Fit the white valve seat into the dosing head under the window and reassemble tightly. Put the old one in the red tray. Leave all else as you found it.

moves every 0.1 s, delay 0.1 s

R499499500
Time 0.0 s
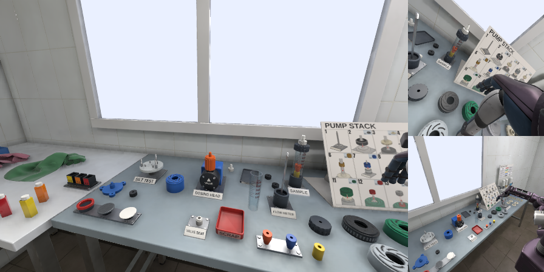C515 R608549322500600500544500590081t513490603i518589604m503590605r489590602l476588586e599521235 E526516

R499498500
R499495500e500496499
R498491499e501492499
R498487499e501487499
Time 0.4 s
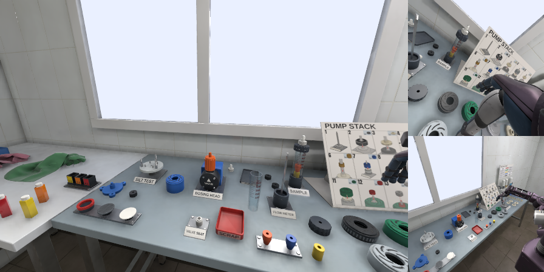C515 R608548322500600500544500590081t513490603i518589604m503590605r489590602l476588586e599521235 E526516

R499483499e501483499
R499479500e500479500
R499475500e500478500
R499472500e499476501
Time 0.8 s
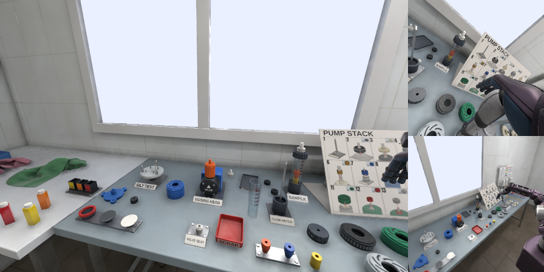C515 R608548322500600500544500590081t513490603i518589604m503590605r489590602l476588586e599522235 E526516

R499473500e499476500
R498475500e500477500
R498475499e500477500
R498477499e500478499
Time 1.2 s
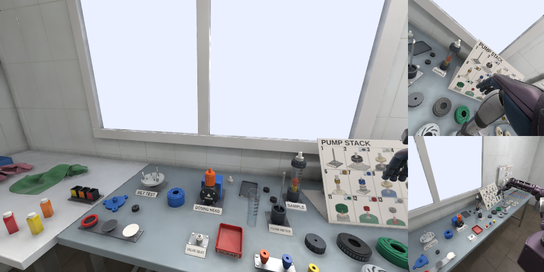C515 R608547322500600500544500590081t513490603i518589604m503590605r489590602l476588586e599522235 E526516

R499480500e501480499
R499479500e501479500
R499476500e500478500
R498477499e500479499
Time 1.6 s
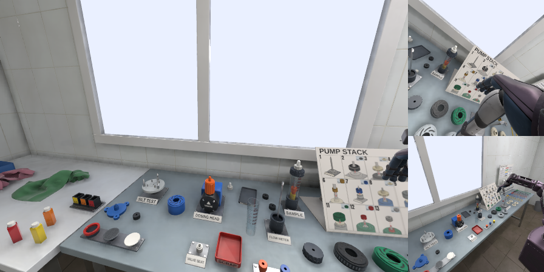C515 R608547322500600500544500590081t513490603i518589604m503590605r489590602l476588586e599521235 E526516

R498478500e500479499
R498478500e500479500
R499479500e501479499
R499479499e501479499
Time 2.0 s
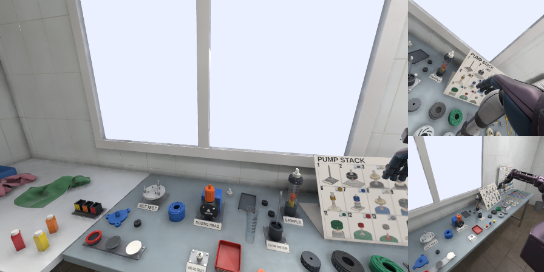C515 R608547322500600500544500590081t513490603i518589604m503590605r489590602l476588586e599520235 E526516

R499478499e501479499
R498476500e500478500
R498476500e500478500
R498478500e500478499
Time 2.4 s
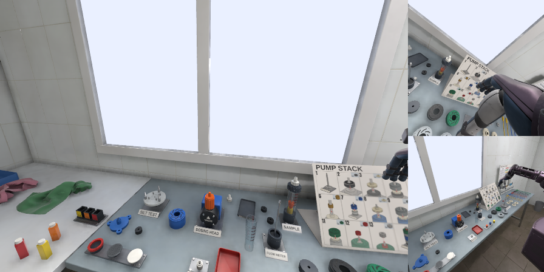C515 R608547322500600500544500590081t513490603i518589604m503590605r489590602l476588586e599521235 E526516

R499478500e500478499
R499478499e501479500
R498477499e501479499
R498478500e501479499
